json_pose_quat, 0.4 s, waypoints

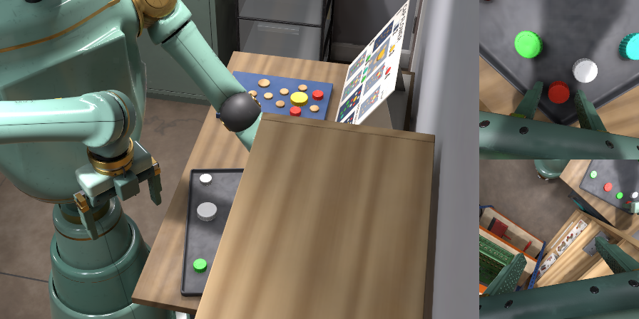R 482 -93 478, 0 0 -100, 0 100 0, 110. L 526 303 21, 0 -1 -100, 0 100 -1, 51. Base. Camera 1225 -389 1348, -58 42 -70, 61 79 -3
{"right": {"position": [0.482, -0.093, 0.478], "rotation": [0.000, 0.000, -1.000, -0.001], "gripper": 0.110}, "left": {"position": [0.526, 0.303, 0.021], "rotation": [0.001, 0.001, -1.000, 0.003], "gripper": 0.051}, "base": [0.000, 0.000, 0.000]}

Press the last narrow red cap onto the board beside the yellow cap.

{"right": {"position": [0.481, -0.093, 0.479], "rotation": [0.001, 0.000, -1.000, 0.000]}, "left": {"position": [0.527, 0.303, 0.022], "rotation": [0.000, 0.001, -1.000, 0.003], "gripper": 0.011}}
